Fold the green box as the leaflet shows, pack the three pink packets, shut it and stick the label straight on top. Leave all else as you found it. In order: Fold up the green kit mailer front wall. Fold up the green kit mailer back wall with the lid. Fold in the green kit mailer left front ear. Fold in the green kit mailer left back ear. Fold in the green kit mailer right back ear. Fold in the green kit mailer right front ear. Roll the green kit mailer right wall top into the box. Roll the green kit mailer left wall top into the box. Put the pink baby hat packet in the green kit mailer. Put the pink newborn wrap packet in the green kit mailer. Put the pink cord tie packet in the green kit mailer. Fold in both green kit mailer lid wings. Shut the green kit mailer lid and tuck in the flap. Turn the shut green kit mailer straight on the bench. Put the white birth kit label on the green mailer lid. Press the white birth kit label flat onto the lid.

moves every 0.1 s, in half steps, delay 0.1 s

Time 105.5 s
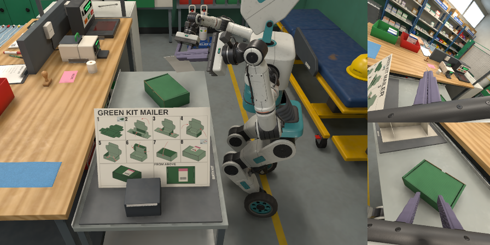C539 R491687600469574441411500547047e558664692 L492615485417528549521434572000e574667447

L486564608507522493500e521516498
L483568605508520494500e520514499
L482572601508520494500
L480576597511518494500
L476580593511516494500
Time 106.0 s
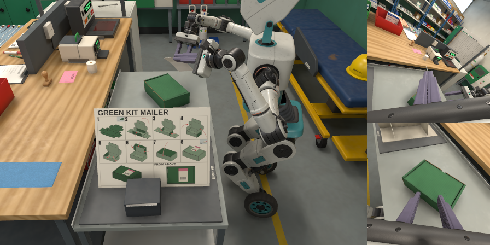C539 R491687600469574441412500547047e558664692 L488633515430529566530429563000e579670447

L474580591513516495500
L474582591514514497500
L474584588514512497500
L474584588515512495500
L473584587515512495500
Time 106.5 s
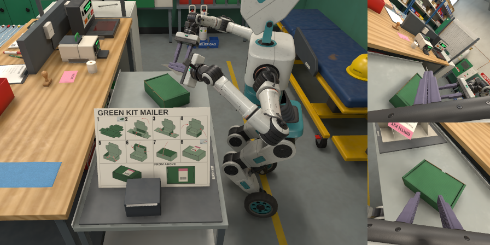C539 R491687600469574441412500547047e558664692 L482656541442523578534420550000e576669447

L473584587516510498500
L473580584516510498500
L477570571514508497500
L479560557511504500500
L481546540508502500500
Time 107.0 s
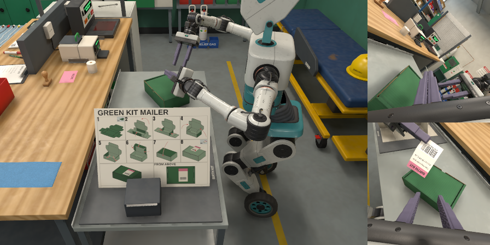C539 R491687600469575441412500547047e558664692 L476676564451513586536413534000e559668452

L485534527506502500500
L492518514503500500500
hold
hold
hold
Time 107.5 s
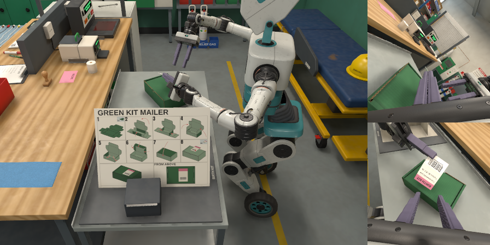C539 R491687600469574441411500547047e558664692 L473682569452510587536412530000e555670454

L500520500
L500540500
L497542497
L493536496
L489530495
